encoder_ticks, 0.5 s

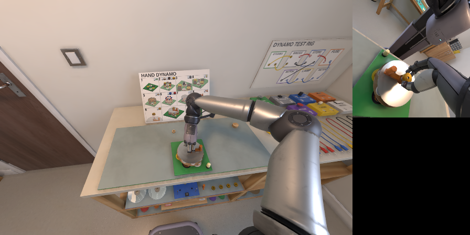R joints 115 40 60 93 -39 -93 -118, 409 -115 90, 1 0 -100, -95 32 -1, 20, tips 12 23 105, 20 55 105, 6 56 105, -9 37 46. Torso joints 667. Base. Camera 132 -13 545, 72 -9 -69, -13 -99 0
3362,2505,2732,3111,1608,985,705,20,12,23,105,20,55,105,6,56,105,-9,37,46,667,0,0,2048

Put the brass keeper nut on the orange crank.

3545,2750,2575,3368,1529,1457,1414,5,13,35,102,20,51,104,6,49,102,-9,36,47,667,0,0,2048
